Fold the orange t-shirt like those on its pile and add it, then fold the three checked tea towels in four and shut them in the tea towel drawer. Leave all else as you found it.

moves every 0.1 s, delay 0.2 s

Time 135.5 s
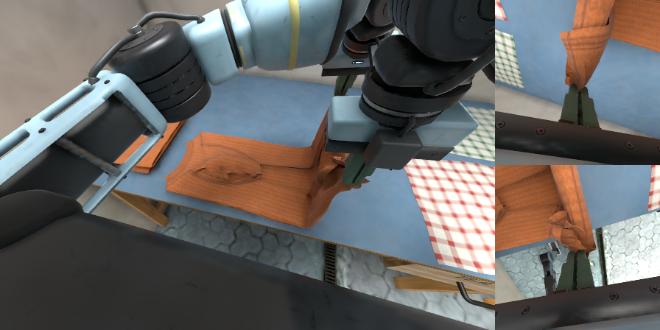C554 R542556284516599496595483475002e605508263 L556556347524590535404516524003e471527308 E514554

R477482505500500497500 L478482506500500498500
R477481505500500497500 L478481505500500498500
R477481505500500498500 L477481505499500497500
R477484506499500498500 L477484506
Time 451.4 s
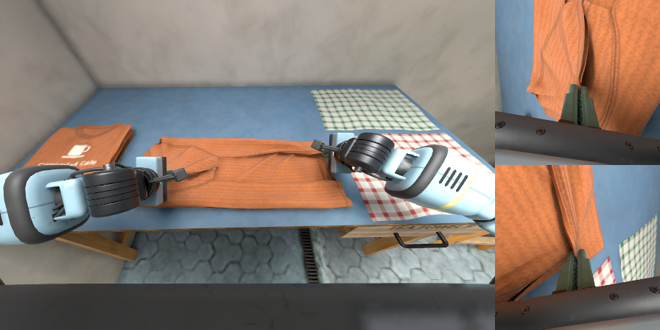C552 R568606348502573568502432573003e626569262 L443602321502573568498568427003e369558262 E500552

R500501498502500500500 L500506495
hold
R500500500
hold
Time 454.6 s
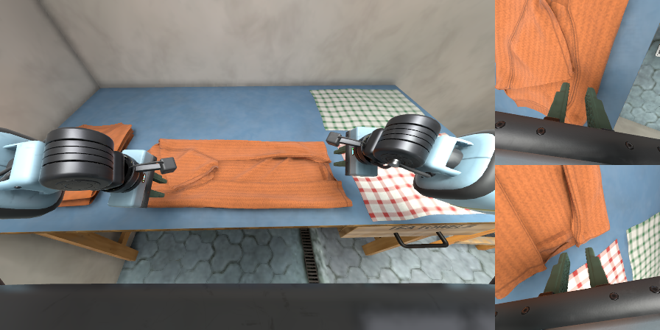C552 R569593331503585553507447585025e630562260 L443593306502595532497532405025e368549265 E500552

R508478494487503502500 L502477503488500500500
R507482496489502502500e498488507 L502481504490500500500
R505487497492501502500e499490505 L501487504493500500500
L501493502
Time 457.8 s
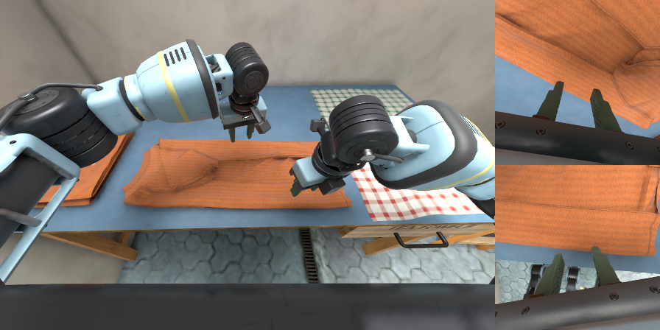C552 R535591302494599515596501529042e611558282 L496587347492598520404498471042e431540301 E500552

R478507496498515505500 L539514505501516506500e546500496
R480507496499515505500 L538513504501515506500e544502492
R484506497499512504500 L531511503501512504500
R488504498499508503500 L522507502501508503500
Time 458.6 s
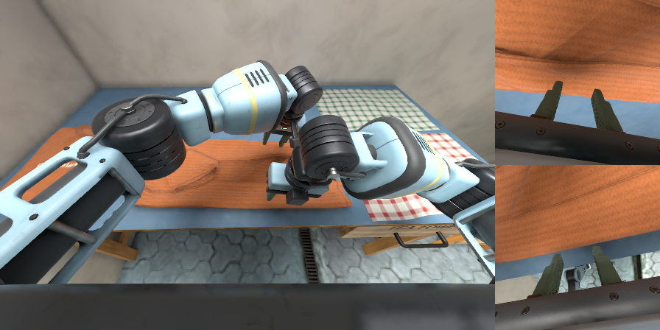C552 R521596300487598514599514496045e601565287 L520596350487596524401486504045e461542297 E500552

hold
hold
B500497500
B501492500
B502486500
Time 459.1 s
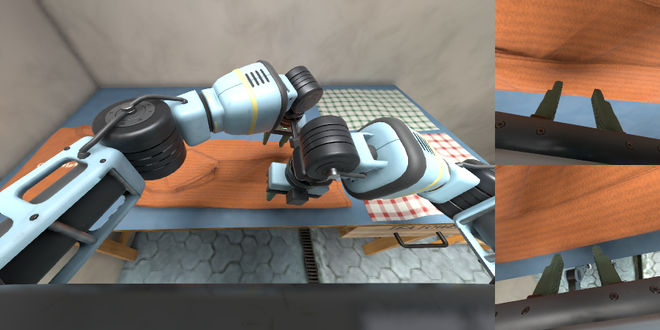C552 R521596300487598514599514496045e601565286 L520596350487596525401485504045e462542297 E500552

B503481500
B504476500
B504472500
B504468500
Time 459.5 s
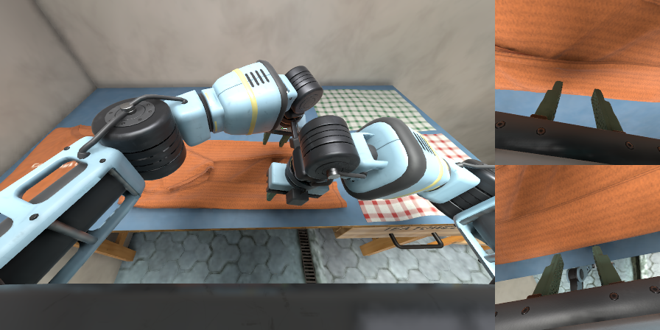C552 R521596300487598514599514496045e601565286 L520596350487596525401486504045e462542297 E500552

B505466500
B505464500
B505463500
B505464500
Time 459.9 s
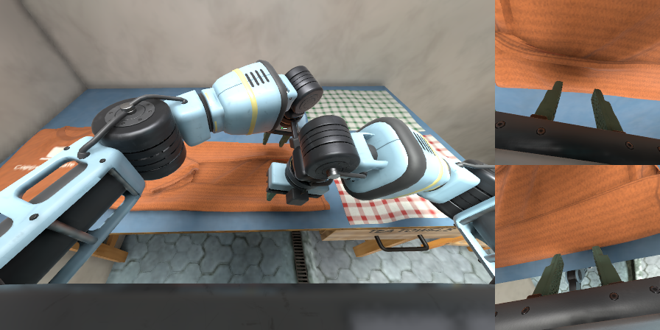C551 R521596300487598515599514496045e601565287 L520596350487596525401486504045e462542297 E500552

B505465500
B505467500
B504470500
B504474500
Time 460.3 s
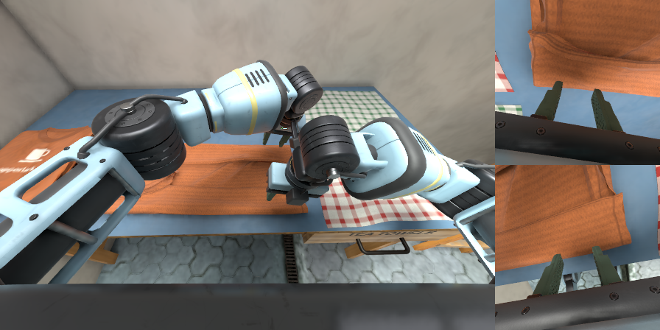C552 R521596300487598514599514496045e601565286 L520596350487596525401485504045e461542297 E500552

B503478500
B502483500
B501488500
hold
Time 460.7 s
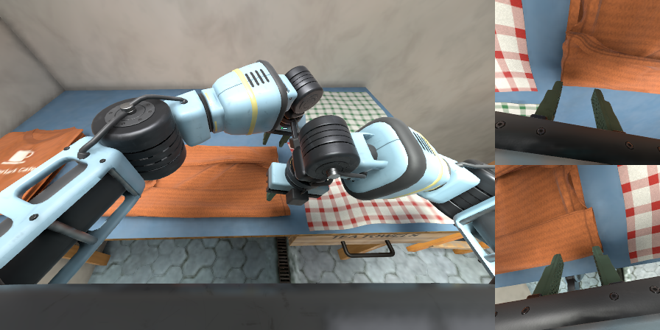C552 R521596300487598514599514496045e601565286 L520596350487596525401485504045e461542297 E500552

hold
hold
hold
hold
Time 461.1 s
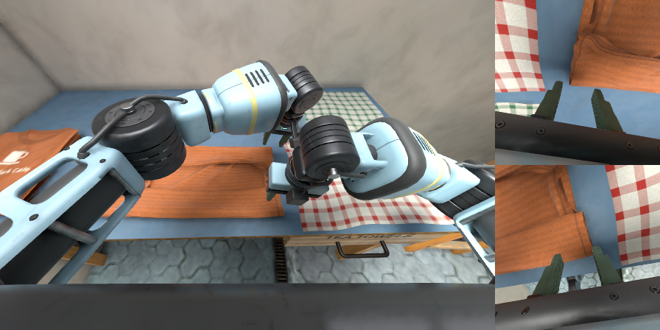C552 R521596300487598514599514496045e601565286 L520596350487596525401485504045e461542297 E500552

hold
hold
R500501500 L499501500
R501505500 L498505500
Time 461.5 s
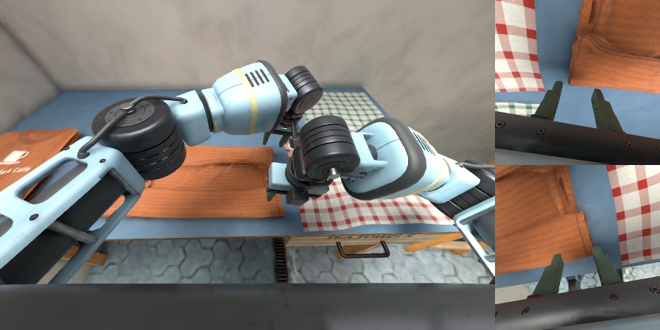C552 R521596300487598514599514496045e601565286 L520596350487596525401486504045e461542297 E500552

R501510501 L496510500
R501515501 L495515500
R501519501 L495518501
R501521501 L497520501500500499500
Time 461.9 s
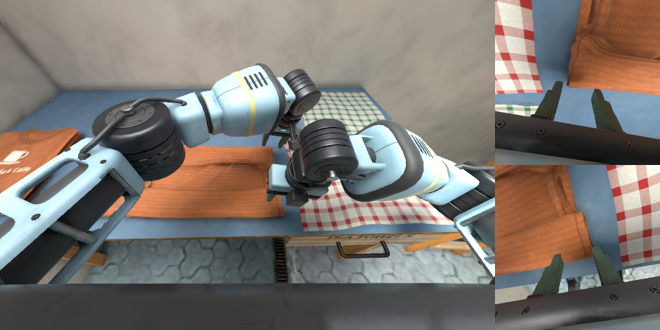C552 R522598300487598514599514496045e602566286 L519598350487596525401486504045e461543297 E500552

R500521501 L499520500
R500516500 L500516500
R500511500 L500511500
R500506500 L500505500
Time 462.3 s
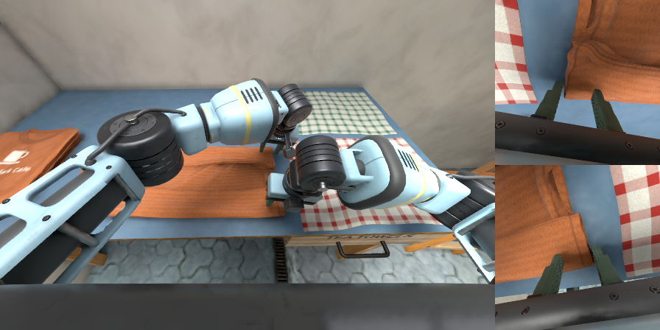C552 R522606300487598514599514496045e603571283 L518606350488596524401486504045e459548297 E500552

hold
hold
hold
R500500500 L500501500
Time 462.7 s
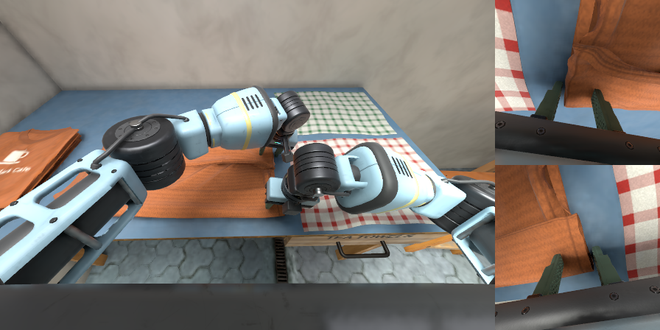C552 R522610300487598514599514496045e603572282 L518609350488596525401486504045e459549297 E500552

R500501500 L500502500
R500503500 L500503501
R500503501 L500503501
R500503501 L499503501
R499503500 L499503500
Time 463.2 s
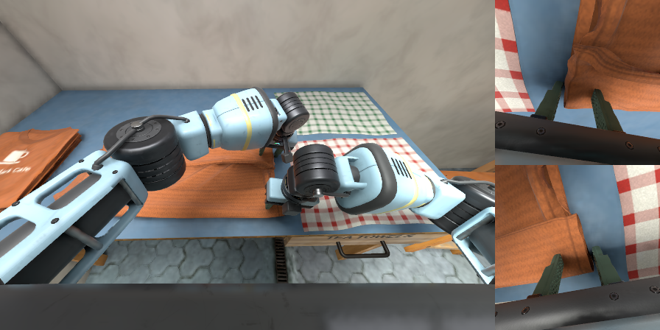C552 R522610300487598514599514496045e603573282 L518610350488596524401486504045e460550297 E500552

R498503500500501500495 L499503501500501500496
R497503500 L498503501
R496503501500500500494 L496503501500500501490
R495502500 L494503501
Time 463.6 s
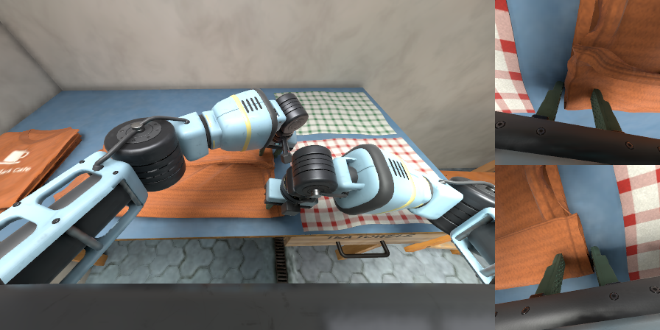C551 R522611301487598515599514495041e603573282 L518611351488596525401487505041e459550297 E500552

R495502501500500501492 L494502501500500501495
R495502501 L493502501
R496502501500500500495 L494502501500500501493
R495502500 L494503501
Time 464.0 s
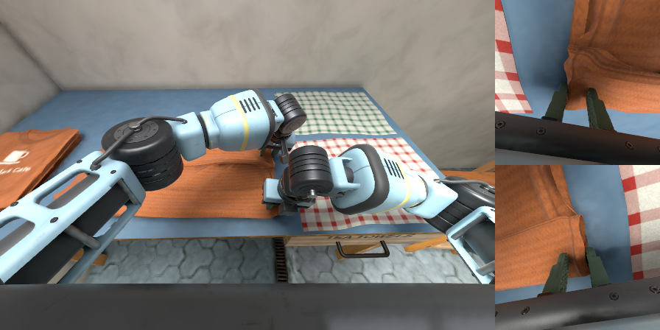C551 R520611301488598514599513495028e601573283 L517611351488596525401487505029e458550297 E500552

R495501500500500501493 L495502501500499500495
R495502500 L495502501
R497502501500500500495 L496502501500500500494
R497502501 L496502501
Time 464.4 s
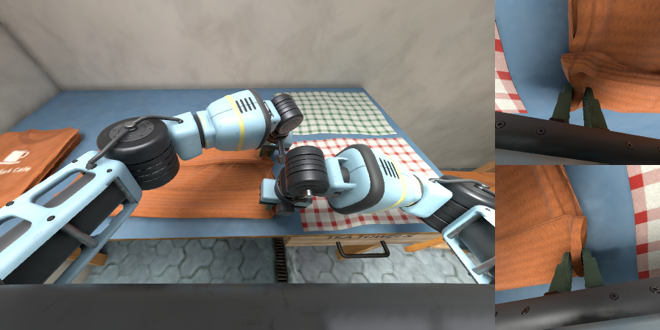C552 R519611301487598515599514495017e600574284 L515611351488596525401486504017e456551298 E500552

R497502501500500500494 L496503501500500500494
R496502501500500500494 L496503501500500500494
R497503500 L496503501
hold
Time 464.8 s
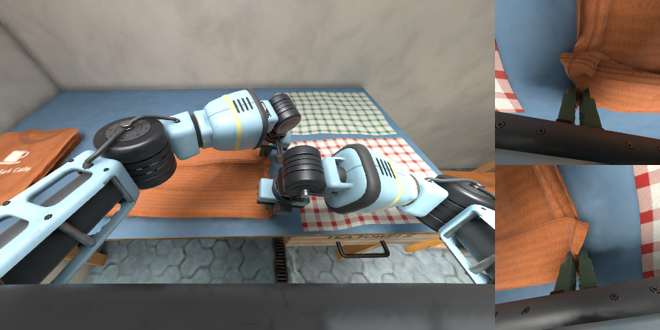C551 R517611301487598515599514495006e599574284 L513611351488596525401486505008e455551298 E500552

hold
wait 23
R498494500 L497495500499500500500
R495485500499500500500 L495487500
R491475501499500499500 L492477500
